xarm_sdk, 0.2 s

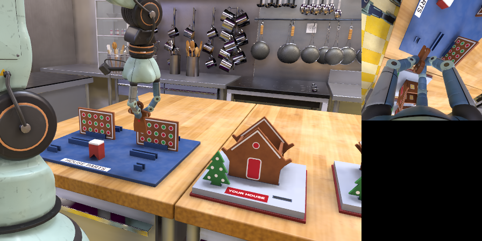R 301 -71 187, 14 10 -98, 99 2 14, 5, tips 0 -14 147, 7 6 145, -6 6 145. Base. Camera -362 -467 385, 88 37 -28, 40 -92 3
arm.set_servo_cartesian([300.5, -70.5, 187.0, 171.6, -5.6, 91.9])
arm.set_gripper_position(28)
arm.move_thumb(0.0, -13.9, 146.6)
arm.move_index(7.1, 5.6, 144.8)
arm.move_middle(-5.8, 5.6, 145.2)
base.move(0.0, 0.0, 0.0)

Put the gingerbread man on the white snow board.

arm.set_servo_cartesian([299.6, -127.4, 192.1, 170.3, -5.9, 92.0])
arm.set_gripper_position(0)
arm.move_thumb(0.0, -4.8, 141.8)
arm.move_index(0.4, 0.5, 140.8)
arm.move_middle(1.9, -0.7, 140.2)
base.move(-0.2, 0.1, 0.0)
